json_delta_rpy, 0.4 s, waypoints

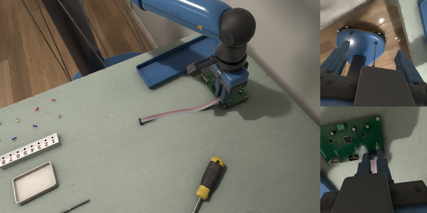R 604 -457 36, 0 0 -100, 59 -80 0, 16. L 453 -83 116, 0 0 -100, 0 -100 0, 94. Camera 573 -884 597, -20 53 -82, 97 21 -10

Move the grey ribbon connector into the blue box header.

{"right": {"position": {"x": 0.0, "y": -0.3, "z": -8.9}, "rotation": {"roll": 0.0, "pitch": 0.0, "yaw": -0.5}, "grip": 0.01}, "left": {"position": {"x": 0.8, "y": -0.7, "z": -0.6}, "rotation": {"roll": 0.0, "pitch": 0.1, "yaw": 0.0}}}
